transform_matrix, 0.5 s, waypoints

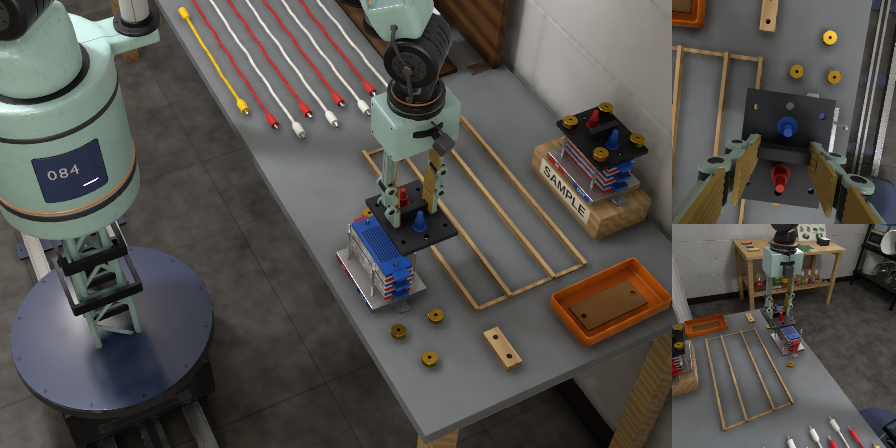R 537 495 187, 1 2 -100, -1 -100 -2, 59. Base. Camera 1487 -120 1428, -59 29 -75, 45 89 -1
matrix: 1.000 -0.014 0.010 0.537 -0.014 -1.000 0.020 0.495 0.010 -0.020 -1.000 0.187; gripper: 0.059
base: 0.000 0.000 0.000

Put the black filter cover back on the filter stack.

matrix: 1.000 -0.014 0.000 0.520 -0.014 -1.000 0.002 0.448 -0.001 -0.002 -1.000 0.161; gripper: 0.049
